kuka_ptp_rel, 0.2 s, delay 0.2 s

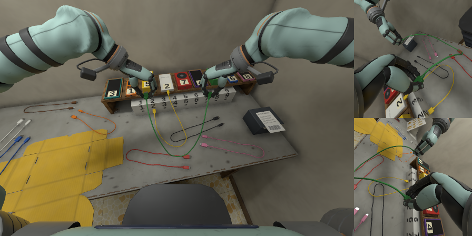R joints 98 75 -75 119 129 -61 8, 425 -116 264, 0 1 -100, 32 95 1, 8, tips 13 27 105, 19 48 105, 6 48 105. L joints 83 67 -55 113 134 -78 2, 425 95 262, 0 1 -100, -9 100 1, 11, tips 14 -25 105, 21 -49 105, 6 -48 105. Torso joints 269. Base. Head 0 48. Camera 128 -8 536, 59 0 -81, 0 -100 -1

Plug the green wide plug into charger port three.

R: PTP_REL {A1 -0.80, A2 0.25, A3 0.15, A4 -0.84, A5 0.71, A6 -0.08, A7 -1.52}
R: GRIP(0.0)
L: PTP_REL {A1 0.50, A2 -1.20, A3 -0.55, A4 -1.16, A5 -0.27, A6 -0.35, A7 0.23}
L: GRIP(0.2)
SET_base({forward -0.4, left 0.7, turn_left 0.01})
